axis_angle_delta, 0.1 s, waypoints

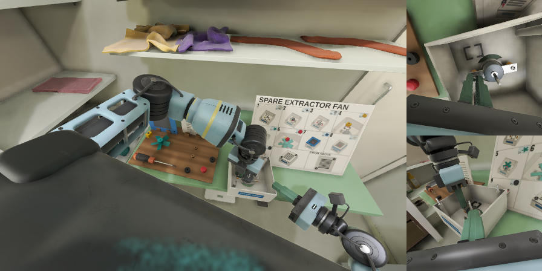R 388 -125 950, 47 84 -25, 87 -49 0, 0. L 409 3 907, 1 0 -100, -21 -98 0, 8. Base. Camera 115 32 1418, 61 27 -74, 41 -91 0

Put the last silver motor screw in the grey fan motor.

right position: 0.0 -0.1 -0.1; rotation: 0.20 0.87 0.45 0.9
left position: 0.0 0.0 -0.9; gripper: 0.0
base: 0.0 0.0 0.0
